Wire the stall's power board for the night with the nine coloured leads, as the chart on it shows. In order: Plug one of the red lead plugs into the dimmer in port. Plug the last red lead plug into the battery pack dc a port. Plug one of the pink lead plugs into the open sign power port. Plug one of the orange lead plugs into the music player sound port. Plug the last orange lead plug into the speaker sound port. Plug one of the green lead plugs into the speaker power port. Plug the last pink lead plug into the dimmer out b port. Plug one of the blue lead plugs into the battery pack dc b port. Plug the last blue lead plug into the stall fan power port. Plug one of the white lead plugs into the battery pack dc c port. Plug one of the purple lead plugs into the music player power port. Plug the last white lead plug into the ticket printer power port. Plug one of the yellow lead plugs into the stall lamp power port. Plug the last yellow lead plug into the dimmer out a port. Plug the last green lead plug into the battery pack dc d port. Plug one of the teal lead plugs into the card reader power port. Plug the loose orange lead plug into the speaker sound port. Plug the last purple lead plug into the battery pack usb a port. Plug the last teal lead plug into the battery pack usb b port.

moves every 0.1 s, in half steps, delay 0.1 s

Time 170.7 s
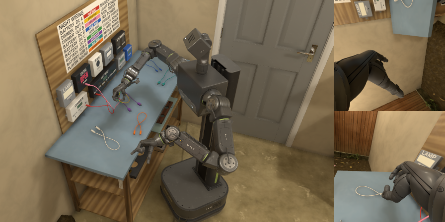C540 R439787612496585448418467453009t515524590i515555592m505536562r492534555l483533550e495748712 L480780494454557432583500444061t513511603i513411604m505463562r491467556l482467551e583777482

hold
hold
hold
hold
B499500499
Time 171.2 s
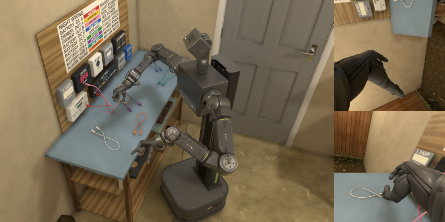C540 R438790614490583445417462458009t515524590i515555592m505536562r492534555l483533550e498754713 L480780494454557432583500444061t513511603i513411604m505463562r491467556l482467551e583776482

B495504490
B487510473
B479517456
B474521444
B472523440
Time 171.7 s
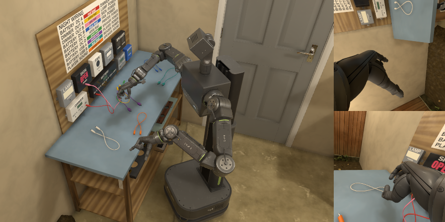C540 R447790625485583447414462466009t515524590i515555592m505536562r492534555l483533550e513754716 L478780502448557437577500437061t513511603i513411604m505463562r491467556l482467551e581776480

B473522443
B478518453
B486512469
hold
hold
